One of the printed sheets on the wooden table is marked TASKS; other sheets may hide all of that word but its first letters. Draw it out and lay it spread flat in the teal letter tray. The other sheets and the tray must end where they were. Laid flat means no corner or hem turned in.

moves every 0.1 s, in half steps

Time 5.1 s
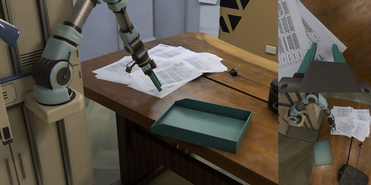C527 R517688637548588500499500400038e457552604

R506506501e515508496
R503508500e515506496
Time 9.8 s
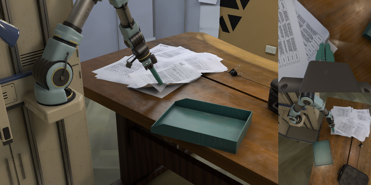C527 R518678631548588500500500400002e460546592

R498432457500502500500
R499434456498506501500
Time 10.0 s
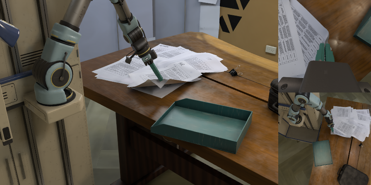C527 R517672627548588500499500400002e456541586

R502438456500512503500
R505448456501522502500
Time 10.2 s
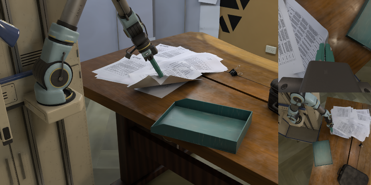C527 R518664621547588497493501400002e453538580

R506458461500530500500
R506466465498534501500
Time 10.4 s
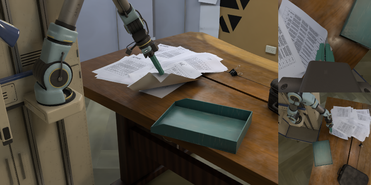C527 R519660618547588492481500402002e451536577

R506470465498536501500
R506470465500538500500
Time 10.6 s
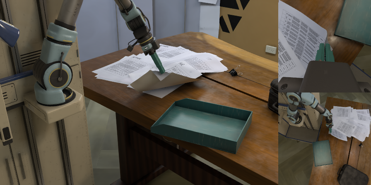C527 R519657614545588485468500405002e450535576

R506470465500538500500
R506470465501536502500
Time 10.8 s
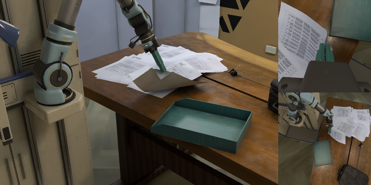C527 R520653610542588479455500411002e449535575

R506470468501536502500
R506470468498538501500
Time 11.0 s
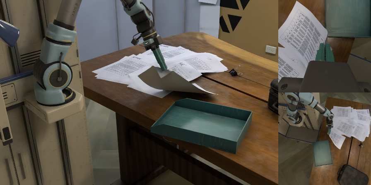C527 R521650607538589474443501418002e449534574

R508470467498536501500
R508470467500536500500
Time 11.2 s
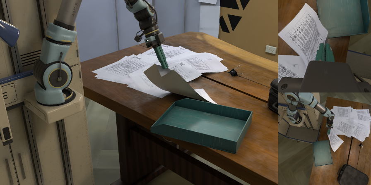C527 R522647603534589469433500426002e449534574

R506470465500536500500
R506470465498538501500
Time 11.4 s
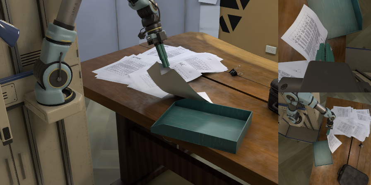C527 R522644599529589465423500436002e449534573

R508470467500536500500
R508470467500536500500
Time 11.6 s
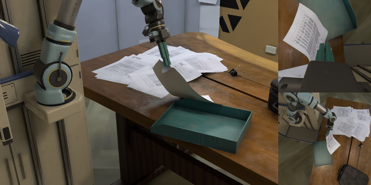C527 R523641596524589461415500447002e450534573

R508470464501536502500e512500489
R510472450500532503500e511498482
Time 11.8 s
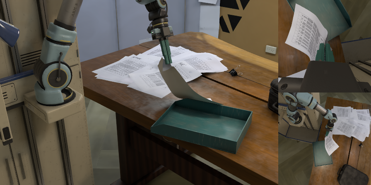C527 R524638591518589459409500459002e451534572

R514474435498526501500
R518478417500516500500
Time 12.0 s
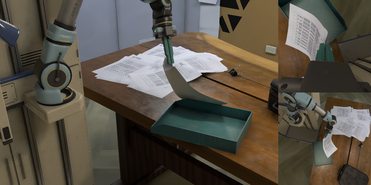C527 R526635584514589457406499467002e451533569

R521484404
R520488403500502500500
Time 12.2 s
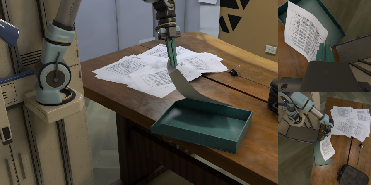C527 R528634573513589457405499469002e450532566

R518490414
R515490429
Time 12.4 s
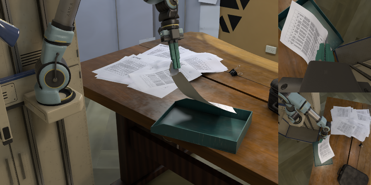C527 R530633564513589457405499469002e449531563

R511492447
R506494465
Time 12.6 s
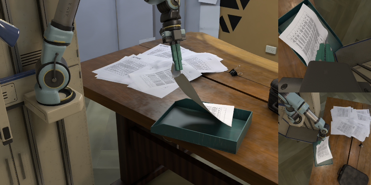C527 R531632559513589457405499469002e448531561

R504496479
R502498489
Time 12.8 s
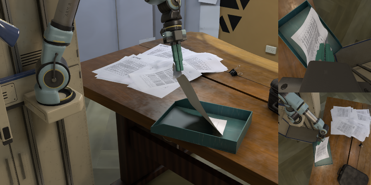C527 R532632557513589457405499469002e448531560

hold
hold
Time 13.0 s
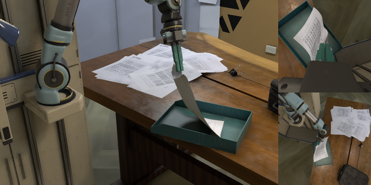C527 R532632557513589457405499469002e448531560

hold
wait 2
R498500501
